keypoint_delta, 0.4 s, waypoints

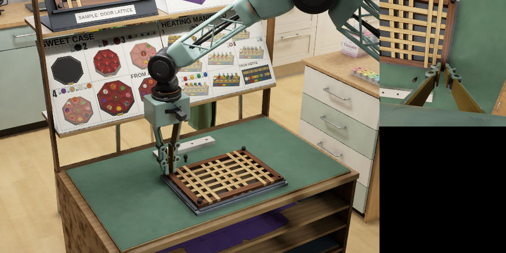R -72 886 1477, 0 100 0, -87 0 -49, 12. Base. Camera 950, 0 45 89, 100 0 0

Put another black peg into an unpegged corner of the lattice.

R500501500512500507488500494 B500500500
